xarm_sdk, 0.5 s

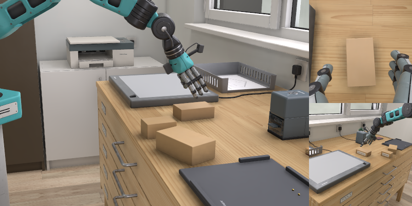R 359 -621 99, 33 -32 -89, -65 -76 3, 96, tips 0 -55 122, 19 56 124, 0 56 124, -19 56 124. Camera -824 -1138 402, 84 47 -27, 49 -87 0
arm.set_servo_cartesian([358.7, -621.3, 99.1, 178.2, -27.4, -39.6])
arm.set_gripper_position(774)
arm.move_thumb(0.0, -55.5, 122.2)
arm.move_index(19.3, 56.0, 123.6)
arm.move_middle(0.0, 55.7, 123.7)
arm.move_ring(-19.3, 55.8, 123.7)

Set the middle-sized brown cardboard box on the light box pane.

arm.set_servo_cartesian([358.8, -621.3, 96.2, 178.2, -27.4, -39.6])
arm.set_gripper_position(847)
arm.move_thumb(0.0, -58.8, 122.1)
arm.move_index(19.3, 60.3, 123.5)
arm.move_middle(0.0, 59.2, 123.5)
arm.move_ring(-19.3, 59.3, 123.5)
